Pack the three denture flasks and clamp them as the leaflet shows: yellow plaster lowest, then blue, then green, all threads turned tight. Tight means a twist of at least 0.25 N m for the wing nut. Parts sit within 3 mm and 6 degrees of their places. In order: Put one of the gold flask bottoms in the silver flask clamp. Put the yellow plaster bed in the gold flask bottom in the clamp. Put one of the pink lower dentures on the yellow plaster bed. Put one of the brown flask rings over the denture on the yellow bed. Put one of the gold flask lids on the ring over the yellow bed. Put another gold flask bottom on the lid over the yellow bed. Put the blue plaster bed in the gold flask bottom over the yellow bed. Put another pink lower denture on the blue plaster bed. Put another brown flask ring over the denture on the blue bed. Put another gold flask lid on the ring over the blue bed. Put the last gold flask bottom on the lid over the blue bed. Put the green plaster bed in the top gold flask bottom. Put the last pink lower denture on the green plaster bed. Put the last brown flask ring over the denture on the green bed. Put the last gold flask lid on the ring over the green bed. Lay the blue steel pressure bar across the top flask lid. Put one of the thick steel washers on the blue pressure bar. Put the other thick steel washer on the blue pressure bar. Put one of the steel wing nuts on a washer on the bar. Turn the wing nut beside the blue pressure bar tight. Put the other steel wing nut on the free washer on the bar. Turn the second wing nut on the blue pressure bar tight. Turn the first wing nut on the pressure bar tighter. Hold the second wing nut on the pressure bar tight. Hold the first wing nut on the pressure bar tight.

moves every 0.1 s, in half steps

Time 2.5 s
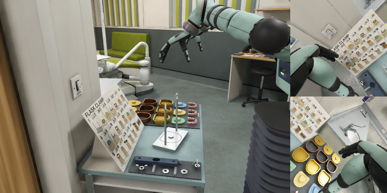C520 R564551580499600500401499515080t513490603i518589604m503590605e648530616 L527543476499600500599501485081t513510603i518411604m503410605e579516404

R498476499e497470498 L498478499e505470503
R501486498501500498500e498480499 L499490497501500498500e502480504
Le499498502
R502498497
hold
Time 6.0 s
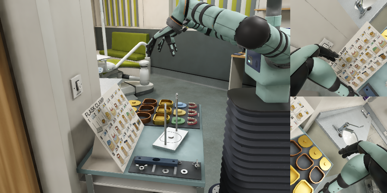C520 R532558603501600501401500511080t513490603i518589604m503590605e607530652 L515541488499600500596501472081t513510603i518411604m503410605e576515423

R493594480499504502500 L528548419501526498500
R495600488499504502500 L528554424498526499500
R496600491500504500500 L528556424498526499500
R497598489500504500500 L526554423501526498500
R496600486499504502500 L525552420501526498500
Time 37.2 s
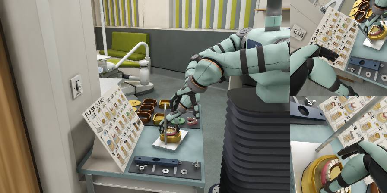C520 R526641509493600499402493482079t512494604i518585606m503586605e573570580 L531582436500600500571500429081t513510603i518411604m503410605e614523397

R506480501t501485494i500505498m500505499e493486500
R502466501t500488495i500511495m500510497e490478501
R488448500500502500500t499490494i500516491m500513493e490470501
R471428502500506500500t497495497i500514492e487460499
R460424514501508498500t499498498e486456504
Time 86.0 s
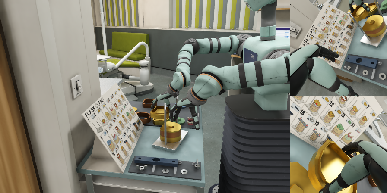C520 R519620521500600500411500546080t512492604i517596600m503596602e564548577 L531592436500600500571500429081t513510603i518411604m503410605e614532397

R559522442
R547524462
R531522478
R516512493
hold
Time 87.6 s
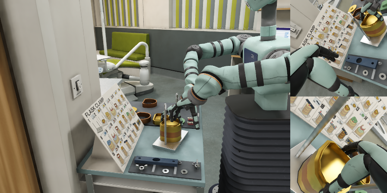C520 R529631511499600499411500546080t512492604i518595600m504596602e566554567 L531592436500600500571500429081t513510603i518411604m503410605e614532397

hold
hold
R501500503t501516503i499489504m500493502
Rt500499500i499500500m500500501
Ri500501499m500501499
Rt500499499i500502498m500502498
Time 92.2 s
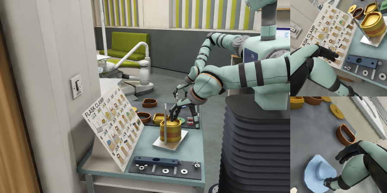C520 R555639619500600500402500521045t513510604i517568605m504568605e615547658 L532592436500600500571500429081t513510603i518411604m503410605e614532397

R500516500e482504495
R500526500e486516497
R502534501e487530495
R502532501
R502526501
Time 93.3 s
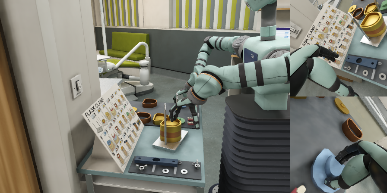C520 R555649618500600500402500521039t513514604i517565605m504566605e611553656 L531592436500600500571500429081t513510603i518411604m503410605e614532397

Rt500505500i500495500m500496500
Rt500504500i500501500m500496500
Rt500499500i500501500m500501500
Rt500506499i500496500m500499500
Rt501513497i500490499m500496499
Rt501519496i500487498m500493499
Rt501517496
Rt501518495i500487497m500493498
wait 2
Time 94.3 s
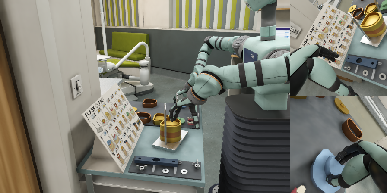C520 R555649619500600500402500521033t513518604i518563605m504563605e611553656 L531592436500600500571500429081t513510603i518411604m503410605e614532397

R501480498t501518496
R498460492
R485452473
R473448447498502499500
R464448431498506499500
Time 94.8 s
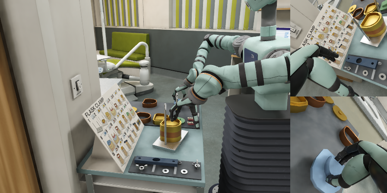C520 R552640612500600500402500521033t513517604i518562605m504563605e609550656 L532592436500600500571500429081t513510603i518411604m503410605e614532397

R458452421500508500500e432494466
R456454415502508501500
R456456412500508500500
R456458412500508500500
R457458413500508500500t502519496e427492435
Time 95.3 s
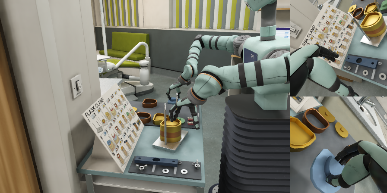C520 R539628589500600500404500529033t513517604i518562605m504563605e589549643 L531592436500600500571500429081t513510603i518411604m503410605e614532397

R460458413500508500500e429486427
R461460411502508501500
R461462411501506503500
R461460411499506502500
R463460412499508502500
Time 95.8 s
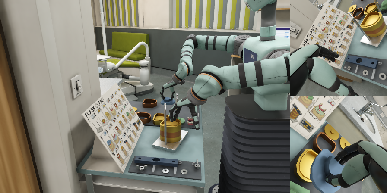C520 R528618564500600501407500536033t513517605i518562605m504563605e572546622 L531592436500600500571500429081t513510603i518411604m503410605e614532397

R463458412499508502500
R465458413500508500500
R468460410499508502500
R478470406499508502500
R490482404499508502500
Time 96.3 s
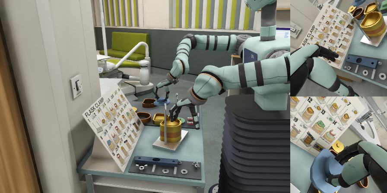C520 R518609538501600501410500544033t513517605i518562605m504563605e564543596 L531592436500600500571500429081t513510603i518411604m503410605e614532397

R511502405499506502500
R530522411499504502500
R540538426499504502500
R542544439
R534542462
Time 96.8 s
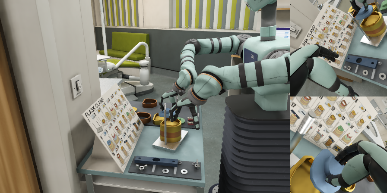C520 R525616515500600501412500548033t513517605i518562605m504563605e564548573 L531592436500600500571500429081t513510603i518411604m503410605e614532397

R521532480
R511516493t503519495m500494499
hold
hold
hold
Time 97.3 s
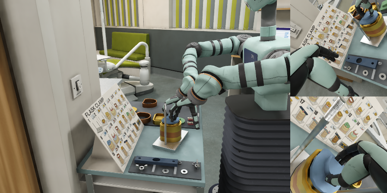C520 R528621512500600500412500548033t514517605i518562605m504563605e565552570 L531592436500600500571500429081t513510603i518411604m503410605e614532397

hold
hold
R502496504
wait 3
R503496502500498500500
R502498504t500519495
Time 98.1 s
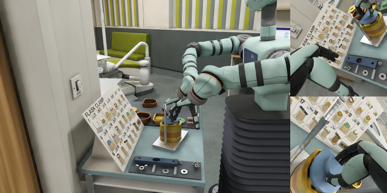C520 R528621512500600501412500547033t514517605i518562605m504563605e565551570 L531592436500600500571500429081t513510603i518411604m503410605e614532397

R501498503501496498500
R501500503
R503506502
R503512502
R503514502
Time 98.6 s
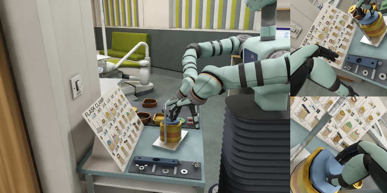C520 R528624513501600501411500545033t513517605i518562605m504563605e565553570 L531592436500600500571500429081t513510603i518411604m503410605e614532397

R503514502
R502512501
R502510501
R503504502
hold
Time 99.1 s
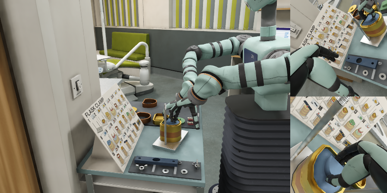C520 R528627513501600501411500545033t513517605i518562605m504563605e565556570 L531592436500600500571500429081t513510603i518411604m503410605e614532397

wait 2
Rt501510498i499494499m500497499
Rt500501500i500500501m500499500
Rt500499500i500501500m500501500
Rt500498500i500501500m500502500
Rt500498500i500502500m500502500
Rt500498500i500503500m500503500
Rt500497500i500504500m500503500
Rt500496500i500502500m500502500
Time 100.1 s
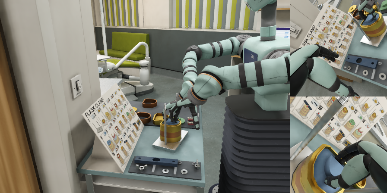C520 R528627513501600501411500545042t513513605i518568605m504568605e565556570 L531592436500600500571500429081t513510603i518411604m503410605e614532397

Rt500497500
hold
R502486504498498499500t500495500i500504500m500504500
R502466504t500490500i500510500m500510500
R505440507500496500500t500485500i500515500m500515500
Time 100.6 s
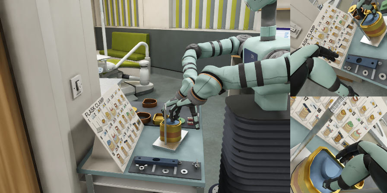C520 R528623513501600500410501544056t513505605i518574606m503574605e565554571 L531592436500600500571500429081t513510603i518411604m503410605e614532397

R507416516500490500500t500487500i500512500
R509402524500482500500m500507500
R514396531500476500500
R519402543500472500500
R524414555501472498500
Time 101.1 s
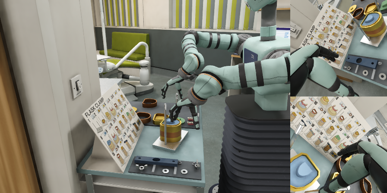C520 R531597522500600500403500525077t513494605i518584606m503584606e564537586 L531592436500600501571500429081t513510603i518411604m503410605e614532397

R529440570501472498500
R535474584501472498500
R539504594501472498500
R540528595501472498500
R541542593501470498500
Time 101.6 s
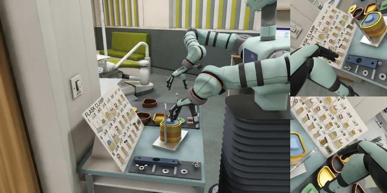C520 R540596545500600500400500498077t513494605i518584606m503584606e570536616 L531592436500600501571500429081t513510603i518411604m503410605e614532397

R542550591500470500500
R543550589500470500500
R543550589501470498500
R546548589499470497500
R546546589498472499500
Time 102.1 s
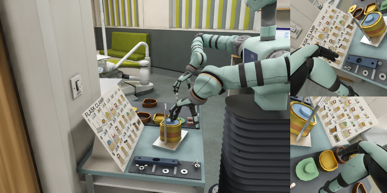C520 R552610569500600500405500469077t513494605i518584606m503584606e591547644 L531592436500600501571500429081t513510603i518411604m503410605e614532397

R546544589500472500500
R549544588501470498500
R551544587501470498500
R551544584500470500500
R551546584498472499500
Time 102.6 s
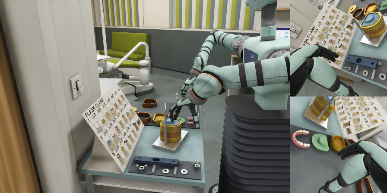C520 R565623593500600500418500443077t513494605i518584606m503584606e620544659 L532592436500600500571500429081t513510603i518411604m503410605e614532397

R552548583498476499500
R548552576500484500500
R545556567500492500500
R535554552
R522546534
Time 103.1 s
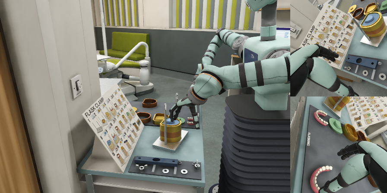C520 R577638612500600499424499435077t513494605i518584606m503584606e632541661 L532592436500600500571500429081t513510603i518411604m503410605e614533397

R512530516
hold
R503500499
hold
hold
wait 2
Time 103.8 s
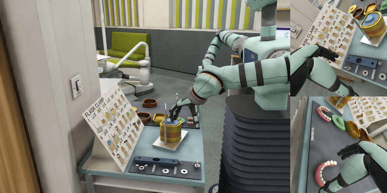C520 R578641613500600500424500435077t513494605i518584606m503584606e632544661 L532592436500600500571500429081t513510603i518411604m503410605e614532397

R499498497
hold
hold
hold
R508482502500502500500
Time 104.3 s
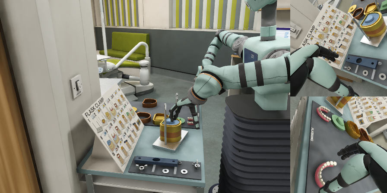C520 R577641613500600500424500435077t513494605i518584606m503584606e632544661 L531592436500600500571500429081t513510603i518411604m503410605e614532397

R511464504500506500500
R506456501500510500500
R498458496500514500500
R484474491500512500500
R476494489500512500500
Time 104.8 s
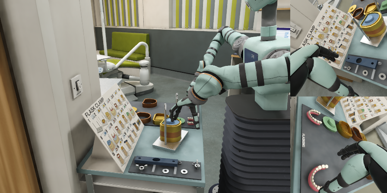C520 R576632612500600500417500444077t513494605i518584606m503584606e636538661 L532592436500600500571500429081t513510603i518411604m503410605e614533397

R482518492500512500500
R495536497500512500500
R504538500499510502500
R511530502
R510516503502502501500
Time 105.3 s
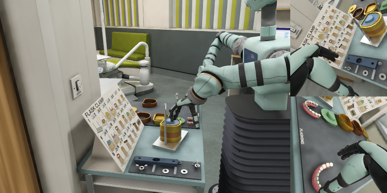C520 R575641611500600499413500451077t513494605i518584606m503584606e633547662 L532592437500600500571500429081t513510603i518411604m503410605e614532397

hold
hold
hold
R500510500
R500522500e487518499
R502530501500498500500
